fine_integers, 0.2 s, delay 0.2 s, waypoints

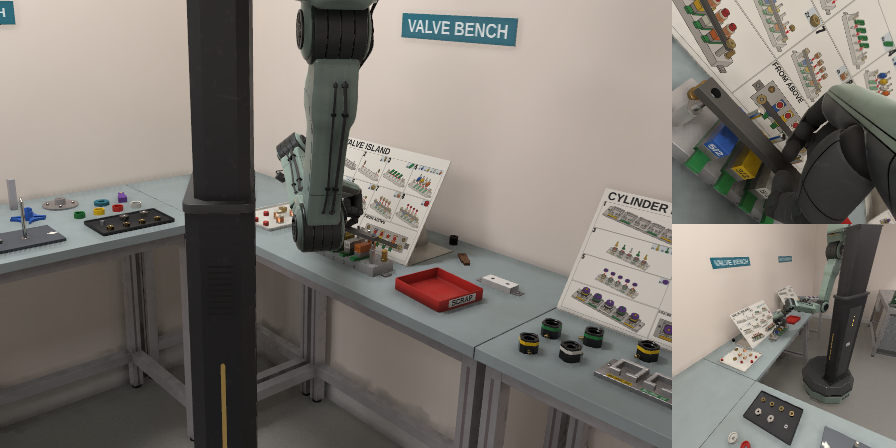R 180 460 89, 23 -25 -94, 82 57 5, 5, tips 22 39 128, 24 71 130, 8 54 76, -14 52 67. Base. Camera -63 -1244 666, 12 94 -31, 99 -12 3
17965,45969,8921,13112,24935,-1632,463,2201,3863,12844,2416,7076,13024,813,5397,7570,-1356,5196,6748,0,0,0

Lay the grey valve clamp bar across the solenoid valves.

17743,45793,8721,13254,24902,-1517,0,2304,4604,12537,2521,6290,12628,815,5335,7599,-1426,5143,6728,15,-4,12
